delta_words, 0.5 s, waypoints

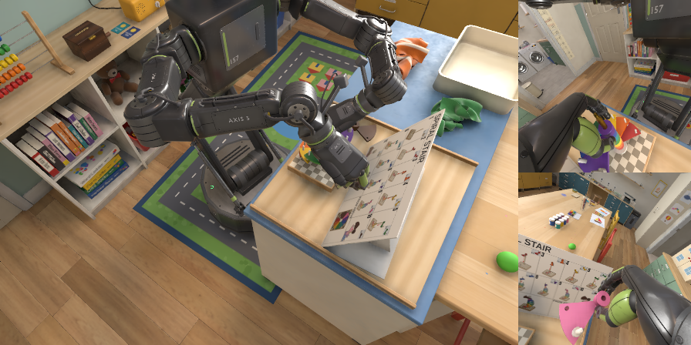R 155 614 381, 12 98 13, 73 0 -68, 23, tips 15 27 125, 24 65 126, 6 65 125, -10 43 56, -22 42 51. L 157 752 639, -11 95 29, 94 1 33, 33, tips 15 -22 124, 23 -68 126, 6 -70 125, -10 -42 56, -22 -42 51. Base. Camera 1713, -5 84 54, 100 6 0

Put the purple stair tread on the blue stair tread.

R right 0 tipaway 0 close 15t501512497i499494499m499495498r500500500l501500501 L left 1 up 48 open 13t500505500i500491499m500493500r500503509l501503509
